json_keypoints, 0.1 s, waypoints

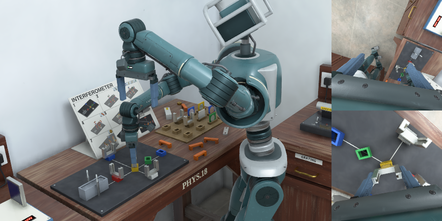R 482 -5 928, 0 0 -100, -16 99 0, 65. L 360 378 1329, 0 1 -100, 89 -46 0, 110. Base. Camera 90 1652 1824, 14 -91 -38, -99 -12 -7
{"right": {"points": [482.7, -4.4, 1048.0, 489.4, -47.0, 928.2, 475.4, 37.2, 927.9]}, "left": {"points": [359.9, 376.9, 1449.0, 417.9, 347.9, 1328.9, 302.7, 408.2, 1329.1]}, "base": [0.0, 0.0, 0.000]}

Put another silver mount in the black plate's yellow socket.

{"right": {"points": [483.0, -4.6, 1042.3, 488.5, -42.2, 922.4, 476.6, 32.1, 922.1]}, "left": {"points": [359.8, 376.5, 1449.7, 417.9, 348.0, 1329.6, 302.8, 408.4, 1329.8]}, "base": [0.3, -0.3, 0.001]}
